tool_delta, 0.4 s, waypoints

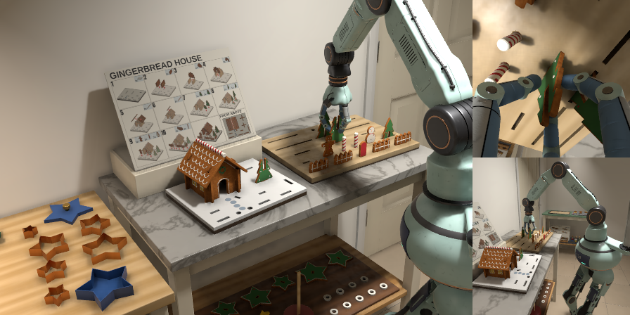R 300 692 1621, 0 100 0, -49 0 87, 28, tips 0 -22 147, 19 11 147, -19 11 147. Camera 1628, -2 44 90, 100 5 0

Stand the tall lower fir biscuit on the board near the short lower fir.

R500500515500500500489t500505500i495497500m505497500
